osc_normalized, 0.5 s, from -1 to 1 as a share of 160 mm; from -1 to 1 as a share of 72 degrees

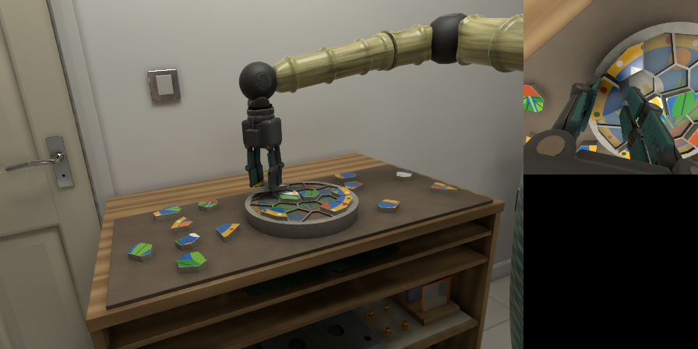R 728 -5 81, 0 0 -100, -91 -42 0, 39. Base. Camera 74 440 343, 79 -53 -30, -57 -82 -7

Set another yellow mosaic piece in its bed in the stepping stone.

[-0.002, 0.008, -0.036, 0.000, 0.000, 0.000, 0.46, 0.000, 0.000, 0.000]
